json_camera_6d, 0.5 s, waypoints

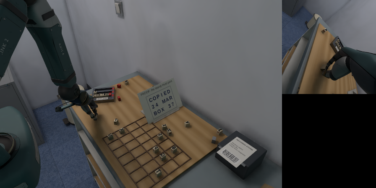R -215 100 947, 35 80 49, -6 -51 86, 7, tips 16 32 124, 15 64 126, 7 44 72. Base. Camera 655, -6 -81 -58
{"arm": {"position": [-0.215, 0.100, 0.947], "rotation": [-0.936, 0.329, 0.126, -0.062, -0.506, 0.860], "gripper": 0.007, "thumb": [0.016, 0.032, 0.124], "index": [0.015, 0.064, 0.126], "middle": [0.007, 0.044, 0.072]}, "base": [0.000, 0.000, 0.000]}

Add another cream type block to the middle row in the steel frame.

{"arm": {"position": [-0.214, 0.077, 0.943], "rotation": [-0.892, 0.445, 0.082, -0.163, -0.486, 0.859], "gripper": 0.005, "thumb": [0.015, 0.032, 0.125], "index": [0.015, 0.063, 0.125], "middle": [0.006, 0.044, 0.072]}, "base": [0.000, 0.000, 0.000]}
